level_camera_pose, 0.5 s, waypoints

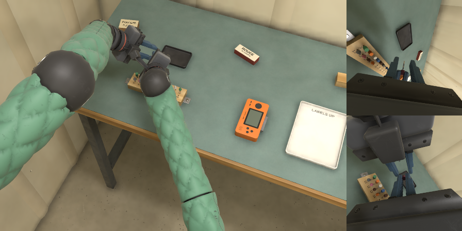R -91 1075 912, -8 46 88, 57 -71 42, 9. L -104 1083 941, 66 70 27, 57 -70 42, 30. Camera 1206, -2 84 54, 100 3 0
R477769478492546588557429542009 L474771485566570527557430542030

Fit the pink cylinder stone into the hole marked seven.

R478769478492549587557431545006 L461757480566570527557430542030
